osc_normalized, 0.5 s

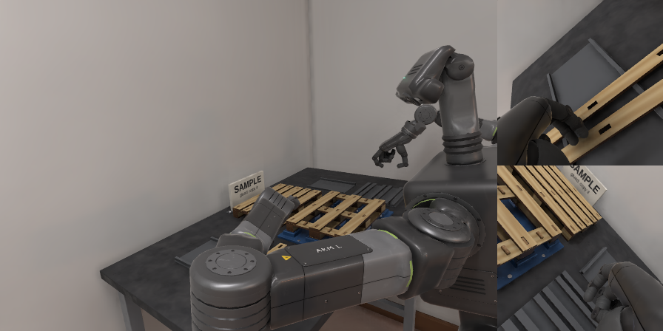R 345 -451 127, 0 0 -100, 96 30 0, 27, tips 16 18 107, 16 76 108, 6 44 74, -10 40 66, -22 39 59. L 451 236 38, 0 0 -100, -100 1 0, 40, tips 15 -19 125, 24 -75 125, 6 -74 125, -10 -40 66, -21 -39 59. Base. Camera -46 737 502, 65 -71 -27, -75 -66 -8

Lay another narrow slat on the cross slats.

[0.003, 0.001, 0.000, 0.000, 0.000, 0.000, 0.44, 0.000, 0.000, 0.000, 0.000, 0.000, 0.000, 0.000, 0.000, 0.000, 0.000, 0.000, 0.000, 0.000, 0.000, 0.000, 0.077, -0.003, 0.021, 0.000, 0.000, 0.000, 0.17, 0.000, 0.000, 0.000, 0.000, 0.000, 0.000, 0.007, -0.001, 0.000, 0.000, 0.000, 0.000, 0.000, 0.000, 0.000, 0.000, 0.000, 0.000]
